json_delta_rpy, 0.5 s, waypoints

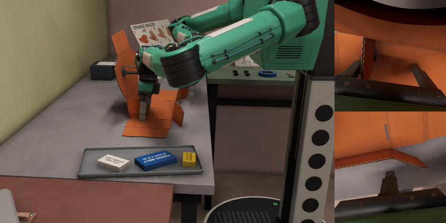R 349 -97 40, 9 1 -100, -12 -99 -2, 0. L 529 67 15, 9 -1 -100, -11 -99 0, 108. Base. Camera 459 1380 465, -1 -95 -32, -100 1 1

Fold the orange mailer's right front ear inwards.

{"right": {"position": {"x": 38.6, "y": -65.0, "z": -6.3}, "rotation": {"roll": 0.3, "pitch": 5.3, "yaw": 0.2}}, "left": {"position": {"x": -3.8, "y": 0.5, "z": -15.7}, "rotation": {"roll": 0.1, "pitch": 0.5, "yaw": -1.6}}}
